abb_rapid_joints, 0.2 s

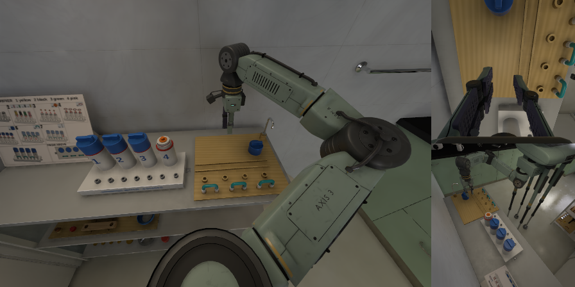R joints 65 106 -74 100 109 -102 128, 693 -100 184, 0 0 -100, -100 -2 0, 32. Torso joints 615. Base. Head -5 45. Camera 237 -7 547, 71 -6 -71, -9 -100 0
MoveAbsJ [65.0,106.5,-74.3,100.0,109.5,-101.9,128.1], vmax, fine, tool0;
g_MoveTo 32.1;
Set_torso [614.9];
Set_base [0.0,0.0,0.0];
Set_head [-5.0,44.9];

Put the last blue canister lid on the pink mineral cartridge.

MoveAbsJ [68.5,104.8,-75.5,96.9,106.8,-102.2,122.4], vmax, fine, tool0;
Set_base [0.0,-0.1,0.0];
